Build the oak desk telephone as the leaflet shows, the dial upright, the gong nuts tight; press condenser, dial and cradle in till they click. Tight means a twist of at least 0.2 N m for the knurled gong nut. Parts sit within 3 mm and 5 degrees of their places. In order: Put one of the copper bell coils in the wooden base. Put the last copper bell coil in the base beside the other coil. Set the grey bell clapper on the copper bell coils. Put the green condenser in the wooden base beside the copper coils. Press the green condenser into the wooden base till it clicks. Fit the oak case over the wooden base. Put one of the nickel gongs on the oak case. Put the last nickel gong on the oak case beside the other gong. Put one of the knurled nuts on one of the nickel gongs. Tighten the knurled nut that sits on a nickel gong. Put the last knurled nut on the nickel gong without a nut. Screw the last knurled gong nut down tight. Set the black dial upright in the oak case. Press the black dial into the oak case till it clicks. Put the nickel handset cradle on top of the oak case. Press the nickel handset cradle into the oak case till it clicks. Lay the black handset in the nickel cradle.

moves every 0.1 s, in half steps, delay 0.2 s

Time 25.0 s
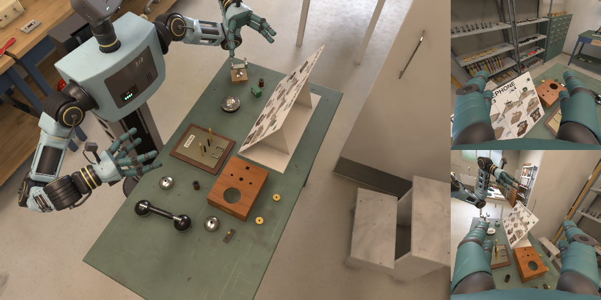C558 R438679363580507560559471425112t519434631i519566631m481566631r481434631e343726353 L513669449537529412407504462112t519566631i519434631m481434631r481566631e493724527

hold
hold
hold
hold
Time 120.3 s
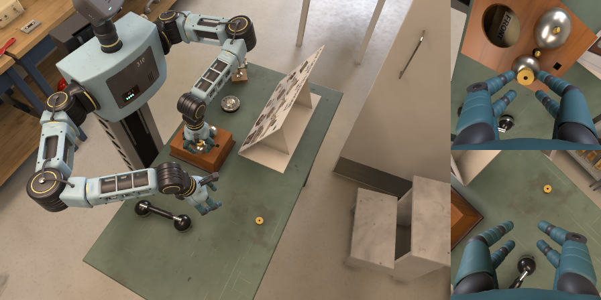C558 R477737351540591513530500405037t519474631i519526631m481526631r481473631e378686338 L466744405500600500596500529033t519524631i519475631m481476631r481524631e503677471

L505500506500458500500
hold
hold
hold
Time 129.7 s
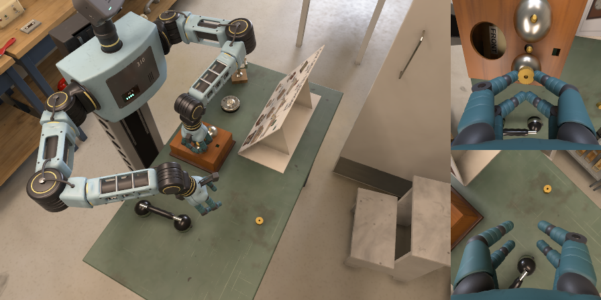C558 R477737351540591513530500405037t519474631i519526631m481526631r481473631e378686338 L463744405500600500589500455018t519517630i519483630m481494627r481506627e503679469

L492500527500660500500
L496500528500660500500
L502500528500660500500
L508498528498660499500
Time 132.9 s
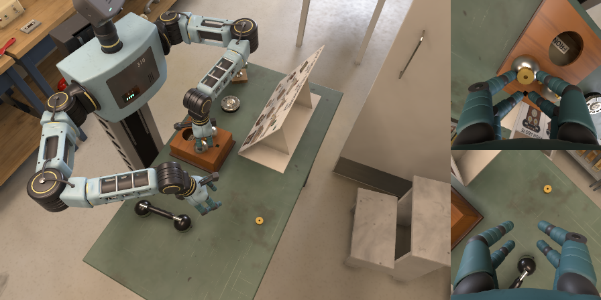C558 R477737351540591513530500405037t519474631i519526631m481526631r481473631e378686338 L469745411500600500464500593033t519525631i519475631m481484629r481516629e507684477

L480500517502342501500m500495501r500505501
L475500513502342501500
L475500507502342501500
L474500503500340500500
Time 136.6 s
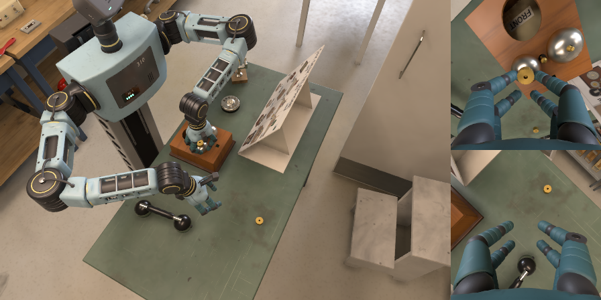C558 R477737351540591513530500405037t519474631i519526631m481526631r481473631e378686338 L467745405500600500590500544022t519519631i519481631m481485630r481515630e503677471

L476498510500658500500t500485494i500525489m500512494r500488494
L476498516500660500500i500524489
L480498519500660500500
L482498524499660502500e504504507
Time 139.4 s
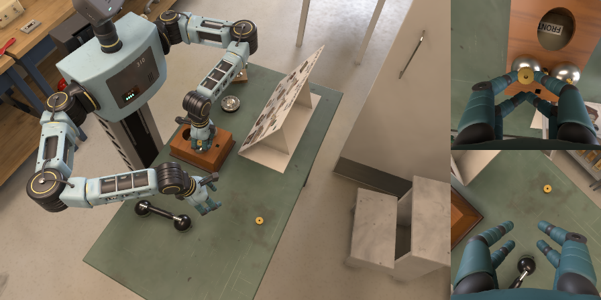C558 R477737351540591513530500405037t519474631i519526631m481526631r481473631e378686338 L469745408500600500531500595018t519517630i519483631m481494627r481506627e506685475

R512504502500506500500 L501498504500496500500t500493498i500513496m500506498r500494498
R530510498501510498500 L500498506500486500500t500499500i500499500m500499500r500499500
R561522493501520496500 L501498511500462500500t500502500i500498500m500498500r500502500
R588532487499526496500 L502500515500434500500t500504500i500496500m500496500r500504500
R611542483500534494500 L499500518500398500500t500507500i500495499m500490501r500511501
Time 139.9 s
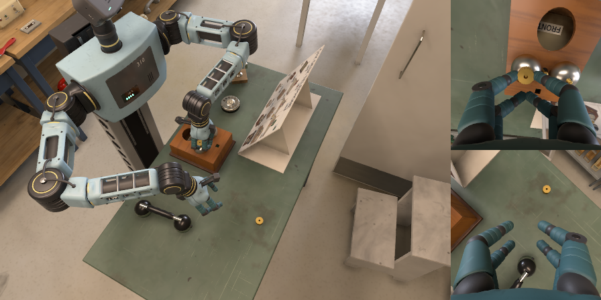C558 R478738351540591512528500404037t519474631i519526631m481526631r481473631e380686338 L469745408500600500529500596020t519518630i519482631m481494627r481506627e506685475

R625548481500538494500 L498500522500372500500i500495500m500487503r500513503e504492514
R631552481500540492500 L491500524500354500500t500503501i500497500m500488503r500512503
R631552481498542491500 L487498523500346500500i500499500m500491502r500509502
R618550483498538493500 L483498522500342500500
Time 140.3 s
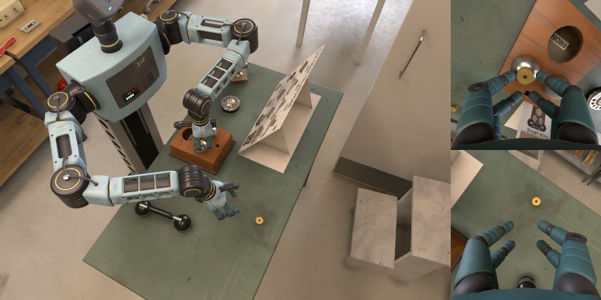C558 R497745348544590505510501400037t519474631i519526631m481526631r481473631e398690344 L469745411500600500474500597032t519524630i519476631m481483629r481517629e507684477

R600546486496532493500 L480498517500340500500m500497501r500503501
R569542492497524495500 L476500511500340500500m500498501r500502501
R539538495497514495500 L473500507500342500500e497492491
R515526498 L472500502500342500500
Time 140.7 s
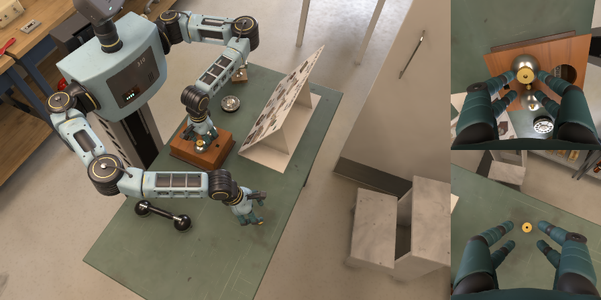C558 R514752345546589497492501400036t519474631i519526631m481526631r481473631e412694353 L467745413500600500415500553033t519525631i519476631m481477630r481523630e507683478

R504514499 L474498496500342500500
L476498491500340500500
L477498487500340500500
L482500482499340502500
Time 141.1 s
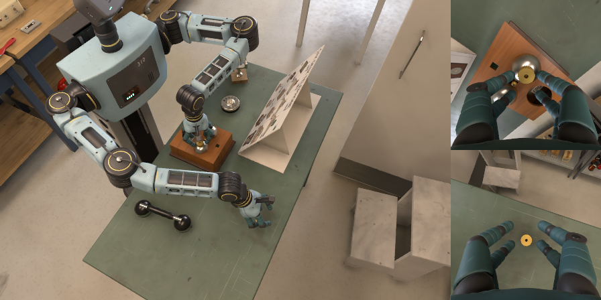C558 R519757344547588494486500401036t519474631i519526631m481526631r481473631e417697359 L463745414500600500408500460033t519525631i519476631m481476631r481524631e506682476

L485500479499342502500e490490478
L490500478500342500500e490490478
L497498476502342501500e491492481
L502498478502342501500e493496483
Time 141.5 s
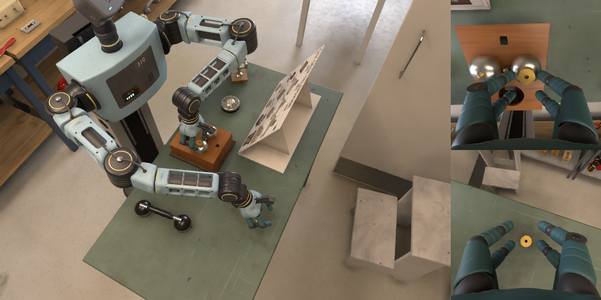C558 R519757344548588493486500401036t519474631i519526631m481526631r481473631e418697359 L460745411500600500471500404033t519525631i519476631m481476631r481524631e504681472

L509498478500340500500e493492488
L511500483500340500500
L515500484500340500500
L518498489500342500500
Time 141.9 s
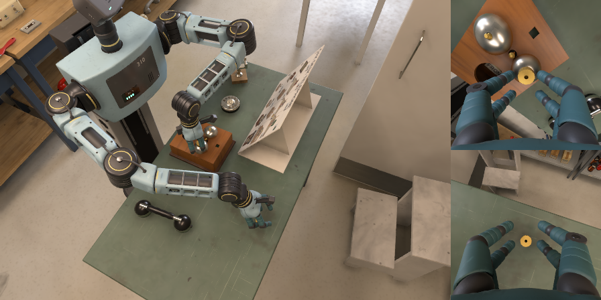C558 R519757344548588493486500401036t519474631i519526631m481526631r481473631e417697359 L461745407499600500545501410033t519525631i519476631m481476631r481524631e503680470

L523498492500342500500
L523498499500342500500
L524500503500344500500
L520500508500360500500
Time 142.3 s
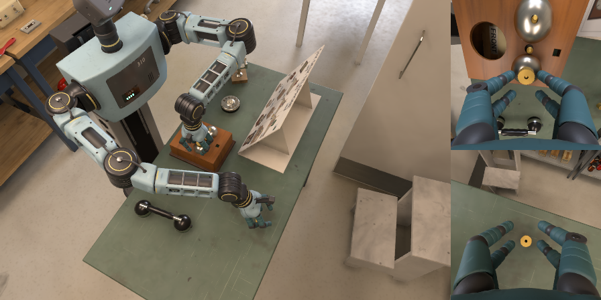C558 R519757344548588493486500401036t519474631i519526631m481526631r481473631e417697359 L464745405500600500597500476033t519525631i519476631m481476631r481524631e503679470

L516500509500384500500
L508498507500424500500
L503498505500458500500
hold
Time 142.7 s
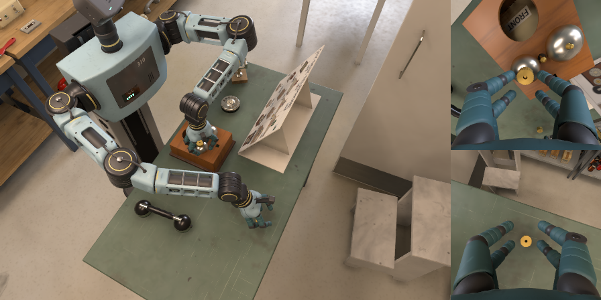C558 R519757344548588493486500401036t519474631i519526631m481526631r481473631e417697359 L467745406500600499586500552033t519525631i519476631m481476631r481524631e504678472

hold
hold
hold
hold
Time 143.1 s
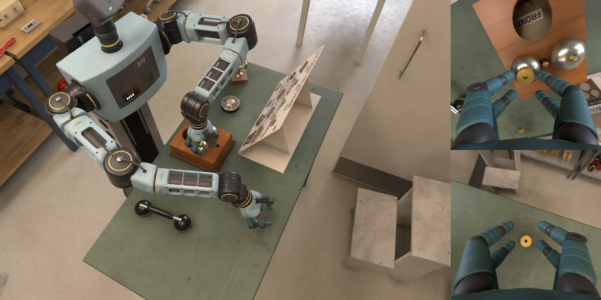C558 R519757344548588493486500401036t519474631i519526631m481526631r481473631e417697359 L468745406500600499575500566033t519525631i519476631m481476631r481524631e504677473

hold
R496498501
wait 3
L499500502502502501500t500494500i500506500m500506500r500494500
L500500500t500496499i500505499m500505499r500495499
L498500499502508501500t500485495i500522492m500522492r500478492
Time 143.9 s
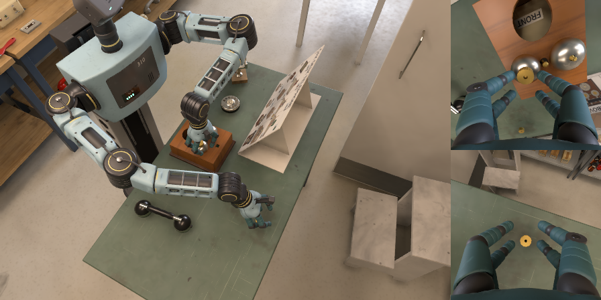C558 R519757344548588493486500401036t519474631i519526631m481526631r481473631e417697358 L468745406500600499575500566033t519524631i519476631m481476631r481524631e504677473

L496498499500514500500t500495500i500504500m500505500r500495500
L494498498500532500500t500503501i500498501m500502501r500498501
L492498498500552500500t500496499i500508498m500502500r500498500
L487500496500586500500t499482492i500529486m500523488r500477488e495500488
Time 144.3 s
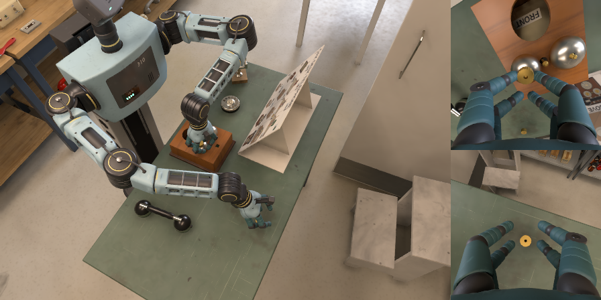C558 R519757344548588493486500401036t519474631i519526631m481526631r481473631e417697358 L468745406500600500579500561022t519519631i519480631m481487629r481513629e504678472

L480500496498614499500t499471484i500543471m500538472r500462472
L477498499498636499500t500470482i500545467m500534472r500466472
L474498503498646499500t500470482i500545466m500533473r500467473
L475498507500650500500
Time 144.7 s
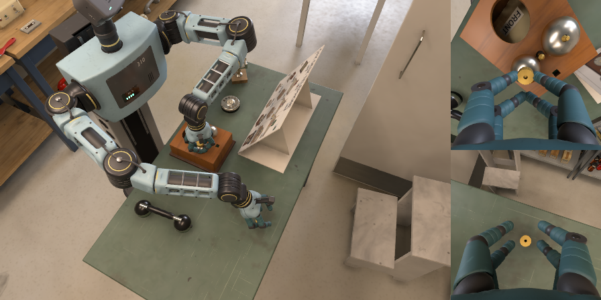C558 R519757344548588493486500401036t519474631i519526631m481526631r481473631e417697358 L466745405500600500598500521017t518516629i519483630m481495626r481505626e503678471

L476498511501650498500
L478498516501650498500
L481498521498650499500
L485498523498652499500
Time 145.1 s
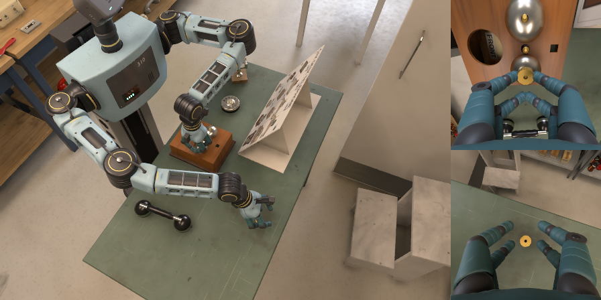C558 R519757344548588493486500401036t519474631i519526631m481526631r481473631e417697358 L462745405500600500583500444017t518516629i519483630m481495626r481505626e503679469

L490498526498652499500
L494498527500650500500
L500498527500650500500e510502522
L505498526500650500500
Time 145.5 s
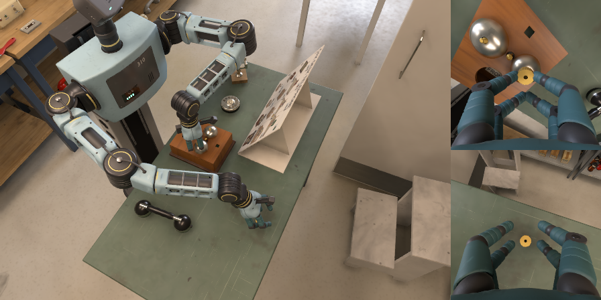C558 R519757344548588493486500401036t519474631i519526631m481526631r481473631e417697358 L460745409500600500504499400017t518516629i519483630m481495626r481505626e504681471

L509498526500650500500
L514498523498650499500
L517498520498650499500
L521498515498652499500
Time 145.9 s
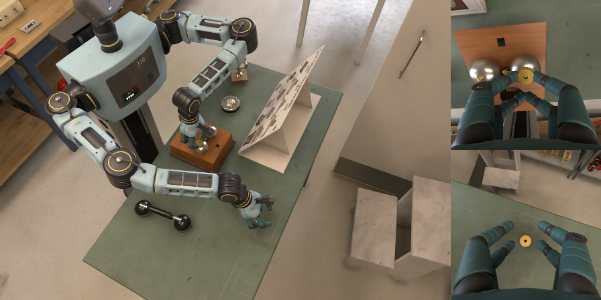C558 R519757344548588494486500401036t519474631i519526631m481526631r481473631e417697358 L461745412500600500438500422017t519516629i519483630m481495626r481505626e505681474

L522496511500648500500
L519496506500632500500
L518496503500610500500
L512498502500574500500
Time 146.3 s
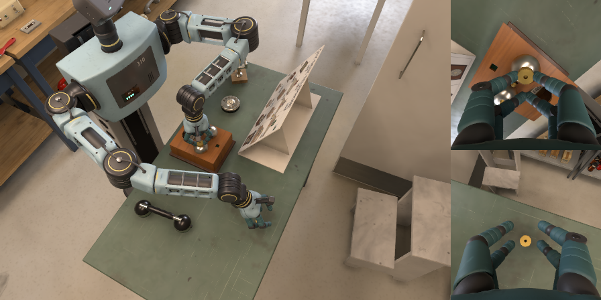C558 R519757344548588494486500401036t519474631i519526631m481526631r481473631e417697358 L465745414500600500400500500017t519516629i519483630m481495626r481505626e507683477

hold
hold
R497498503
hold
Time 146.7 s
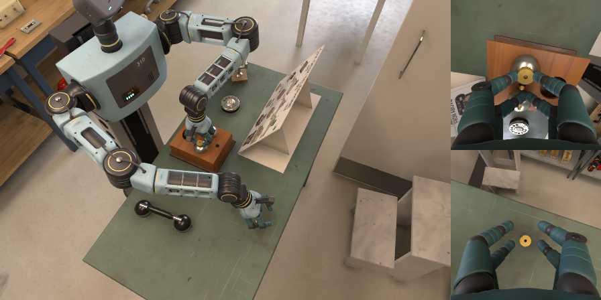C558 R519757343548588493486500401036t519474631i519526631m481526631r481473631e417697358 L466745414500600500405500532017t519516629i519483630m481495626r481505626e507684478

hold
L502496501498520499500e499492502
L506496500498542499500
L509496497500572500500
L512496493499588502500
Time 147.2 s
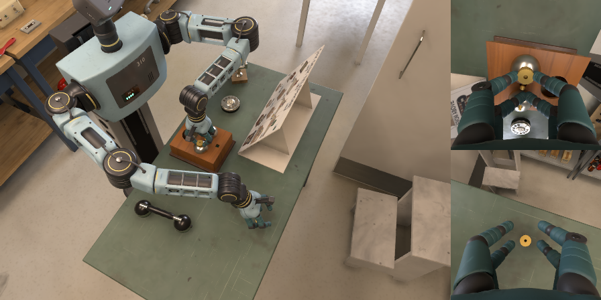C558 R519757344548588493486500401036t519474631i519526631m481526631r481473631e417697358 L466745414500600500407500537017t519516629i519483630m481495626r481505626e507683478

L511496493499590502500
L509498492499580502500
L506498495500554500500
L502496499500530500500
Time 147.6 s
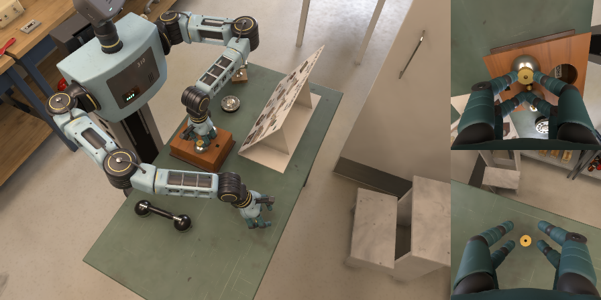C558 R519757344548588493486500401036t519474631i519526631m481526631r481473631e417697358 L468745412500600500432499573017t519516629i519483630m481495626r481505626e507684478

L500496500
Lt499470483i499545465
hold
hold
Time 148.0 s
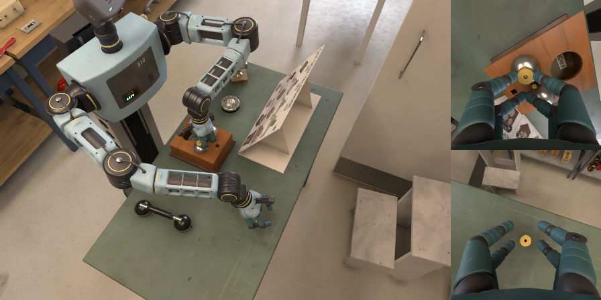C558 R519757344548588493486500401036t519474631i519526631m481526631r481473631e417697358 L469745412500600501445499584017t519516629i519483630m481495626r481505626e507684478

L501496498500520500500
L501498496500536500500
L501498496500536500500
hold
hold
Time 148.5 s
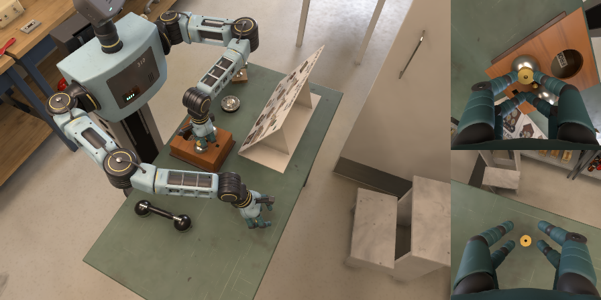C558 R519757344548588493486500401036t519474631i519526631m481526631r481473631e417697358 L469745412500600501452499587017t519516629i519483630m481495626r481505626e507684477

hold
hold
hold
R498508501 L499496502499504502500t500484494i499527487m500518489r500481489
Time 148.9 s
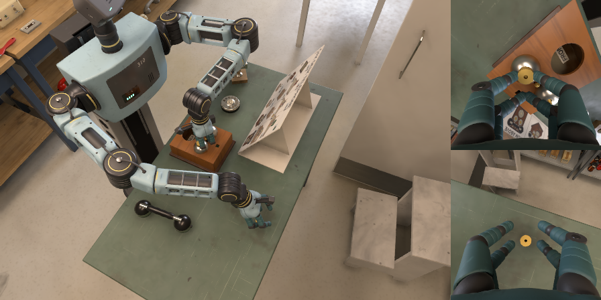C558 R519757344548588493486500401036t519474631i519526631m481526631r481473631e417697358 L469745411500600501460499592017t519516629i519483630m481495626r481505626e506684477

R498520501 Lt500500501i500499500m500500499r500500499
R499538502 Lt500502500i500498500m500498500r500502500
R499550502 L498498501500502500500t499504499i500496500m500496500r500504500
R499548504 Lt499506500i500494500m500489502r500511502
R498538501 L498498501t499508500i500493500m500487503r500514503
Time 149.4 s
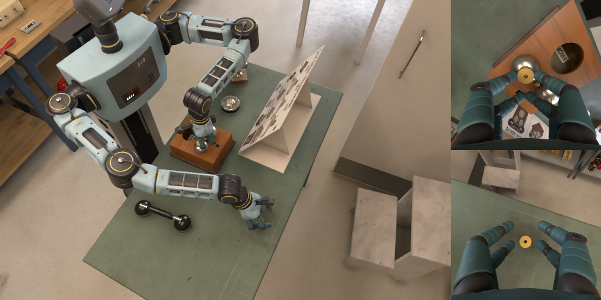C558 R519761344548588493486500401036t519474631i519526631m481526631r481473631e418698359 L469745411499600500461499592022t520519630i519480631m481493627r481507627e507684478

R497524503 L498486501t499504501i500496500m500487503r500513503
L499468502m500491503r500509503
L500438506500494500500m500494502r500506502
L502418513500486500500
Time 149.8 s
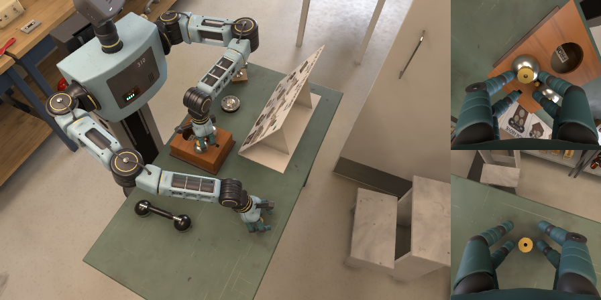C558 R519767344548588494486500401036t519474631i519526631m481526631r481473631e419702361 L469744411499600500461499592035t519526630i519474631m481480630r481520630e507684477

R496500501 L508434530501464498500m500498500e504464528
L515464546501442496500e508476542
L521498561503422497500m500499500r500501500e512486558
L524516568503414497500
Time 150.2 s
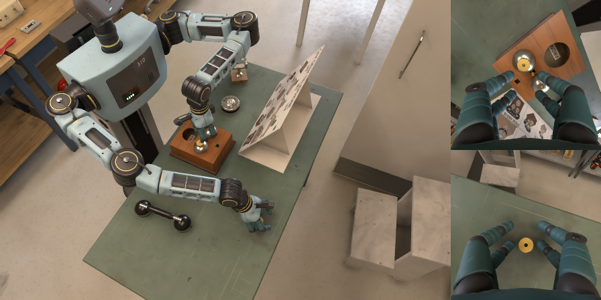C558 R519767344548588493486500401036t519474631i519526631m481527631r481473631e419702362 L470733415500600500448500585035t518525631i519475631m481476631r481524631e507678481

L525524570505412497500
L523526570505412497500
L523526570504412499500
L522526571504410499500
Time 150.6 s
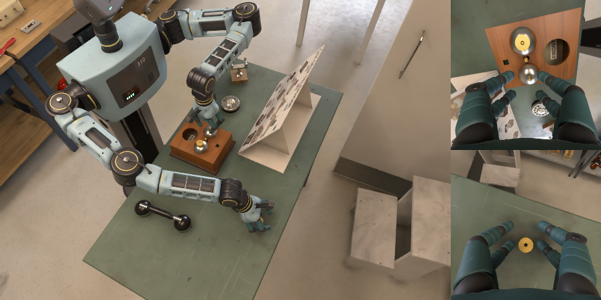C558 R519767344548588493486500401036t519474631i519526631m481527631r481473631e419702362 L474736425501600502415500552035t518525631i519475631m481475631r481525631e509678492

L525526570504410499500
L524528572506410500500
L523528570506412500500
L523526570506412500500
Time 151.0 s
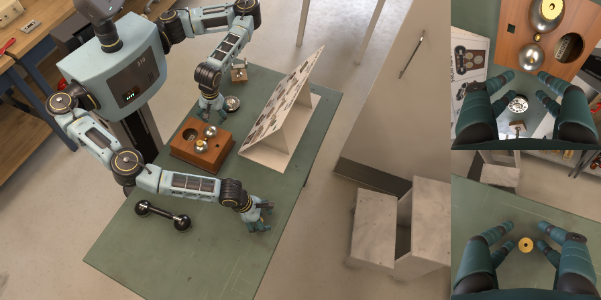C558 R519767344548588493486500401036t519474631i519526631m481527631r481473631e419702362 L478741437500600504400500506035t518525631i519475631m481475631r481525631e509681504

L523526570506412502500e485512579
L523526570506410502500
L523526570504410501500
L523526570504412501500
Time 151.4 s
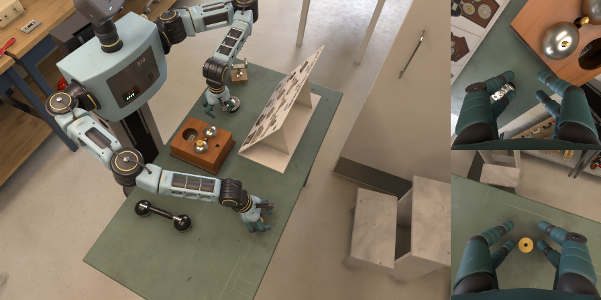C558 R519767344548588493486500401036t519474631i519526631m481527631r481473631e419702362 L482744446497600506407499464035t518525631i519475631m481475631r481525631e508683514

L525526570504412501500
L525526570503412503500
L525526570503412503500
L521526569503414503500
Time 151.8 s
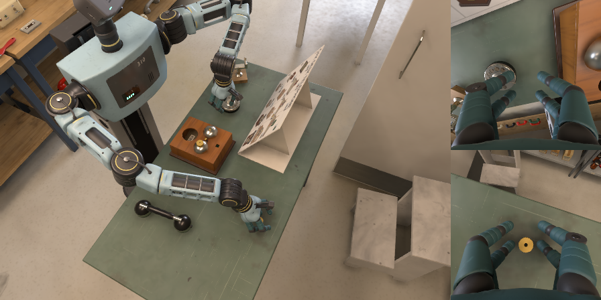C558 R519767344548588493486500401036t519474631i519526631m481527631r481473631e419702362 L486749457493600505435499424035t518525631i519475631m481475631r481525631e503686528

L519524562503422503500
L517520553503432503500
L513518539501448502500
L508516528502464501500
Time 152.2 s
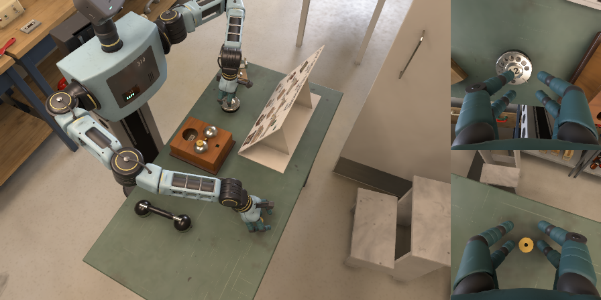C558 R519767344548588493486500401036t519474631i519526631m481527631r481473631e419702362 L490753469489599501480499402035t518525631i519475631m481475631r481525631e493690544

L504512516
hold
Rm500499500
hold
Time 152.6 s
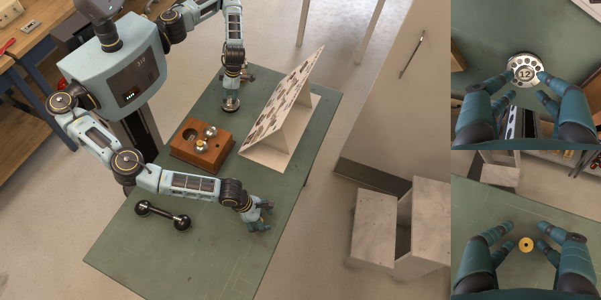C558 R519767344548588493486500401036t519474631i519526631m481527631r481473631e419702362 L491756473488599500495500400035t518525631i519475631m481475631r481525631e489690547

L496500499500500500500
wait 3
L498498499
hold
L499498498
L497498497
hold
hold
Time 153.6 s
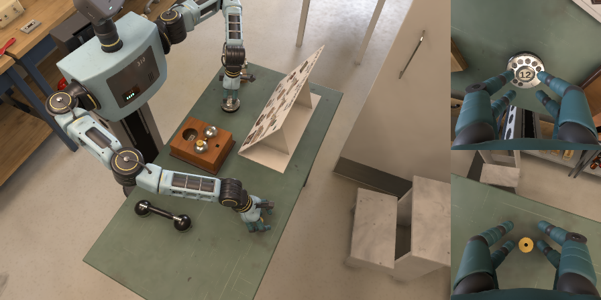C558 R519767344548588493486500401036t519474631i519526631m481527631r481473631e419702362 L491756472488599500495500400035t518525631i519475631m481475631r481525631e489690548

hold
R498500501500502500500t500506500i500495500m500494500r500505500
Rt500511500i500489500m500488500r500511500
Rt500501500i500498500m500497500r500502500
Rt500506498i500490497m500488497r500510497
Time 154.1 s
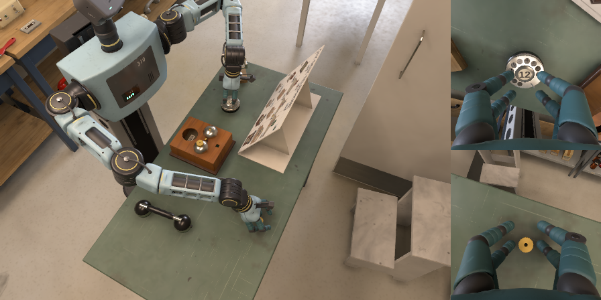C558 R519767344547588493486500401031t519477631i519524631m481525631r481475631e419702362 L491756472488599500495500400035t518525631i519475631m481475631r481525631e489690547

Rt500512495i500481493m500480492r500519493
R496498501t500517494i500475490m500474489r500525490
R495484503i500482492m500477490
R492470506t500505498i500491496
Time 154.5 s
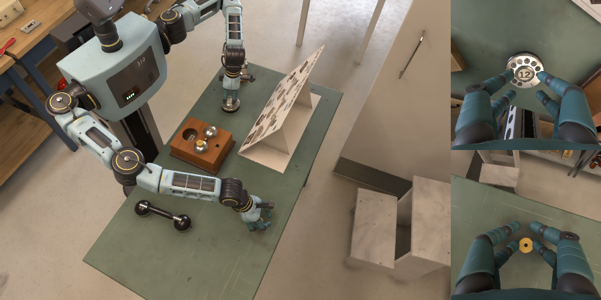C558 R519767344547588493485500401006t519488628i519510627m481518630r481482630e419702362 L491756472488599500495500400035t518525631i519475631m481475631r481525631e489690547

R481452528501498498500t500499501i500501501m500486495r500513495
R467442555500496500500t500492503i500511504m500496499r500503499
R449442585500494500500t500492503i500512504m500497499r500502499e452446446
R437448604500492500500t500497501i500505502m500493498r500507498e450448452
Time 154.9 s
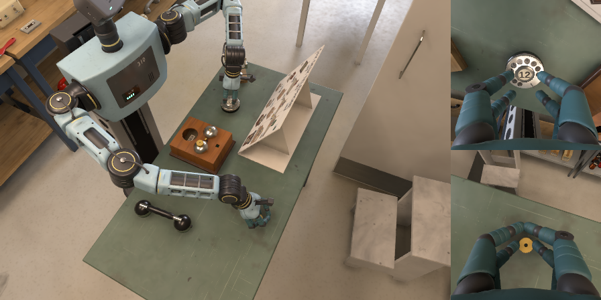C558 R518762347548588493486500401000t519490628i519506627m481518630r481482630e416698357 L491756472488599500495500400035t518525631i519475631m481475631r481525631e489690547

R429454617502492501500t500506498i500492497m500484494r500516494 Le503498497
R426458622502490501500t500512495i500483492m500477490r500523490e462460468
R428460622502490501500
R428458622t500505498i500491496
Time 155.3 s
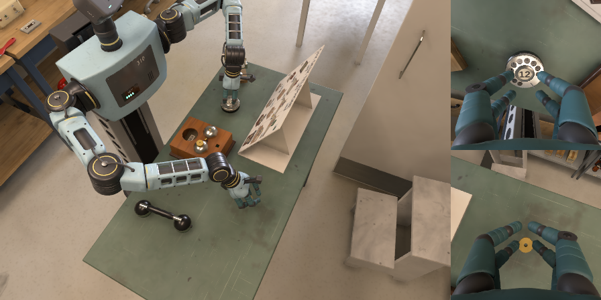C558 R509755362548587494489499401003t519489628i519508627m481517630r481482630e410692351 L491756472488599500495500400035t518525631i519475631m481475631r481525631e489689547

R428458622501492502500t500499501i500501501m500486495r500514495
R428458622501492502500t500492503i500511504m500497499r500504499
R428458622502490501500t500492503i500512504r500503500
R429458625502490501500t500496501i500506502m500493498r500507498
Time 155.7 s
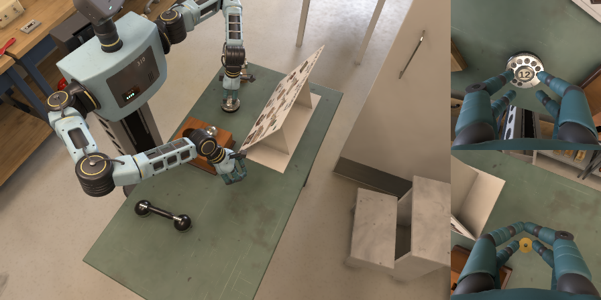C558 R498749381548587496493500400000t519491628i519505626m481517630r481482630e405686348 L491756472488599500495500400035t518525631i519475631m481475631r481525631e489690547

R429458625500492500500t500506498i500492497m500484494r500516494
R430460623499492502500t500512495i500482492m500477490r500523490
R430460623499492502500r500523490e532470526
R431460619502492501500i500491495e534468531
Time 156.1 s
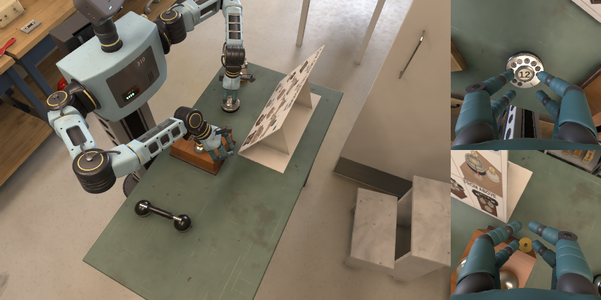C558 R488742400549587499498500400004t519489628i519509628m481517630r481482630e406682348 L491756472488599500495500400035t518525631i519475631m481475631r481525631e489690547

R436466610502492501500t500499501i500501501m500486495r500514495
R443474593502492501500t500492503i500511504m500497499r500504499
R459494567t500491503i500512504r500503499
R473510540t500496501i500506502m500493498r500507498
